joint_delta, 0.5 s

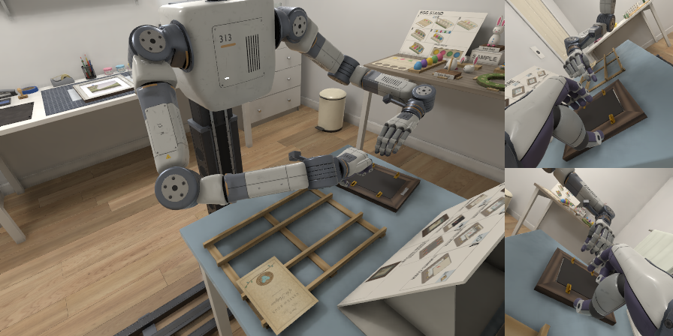R joints 38 16 -61 89 92 -47 -58, 428 150 72, -6 50 -86, -9 86 50, 35, tips 15 12 124, 15 81 125, 7 43 74, -10 40 66, -21 39 60. L joints -1 54 -4 89 121 -81 -91, 411 323 70, 5 -49 -87, -10 86 -49, 54, tips 15 -12 124, 21 -81 125, 4 -81 126, -12 -82 122, -28 -84 109. Torso joints 725. Base. Camera 813 -448 571, -69 45 -57, 59 80 -7

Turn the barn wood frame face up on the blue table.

R469513457550468533513500t500500500m500500500r500500500l500500500 L327508574603515582475499t500500500m500499500l500500500 B500500500
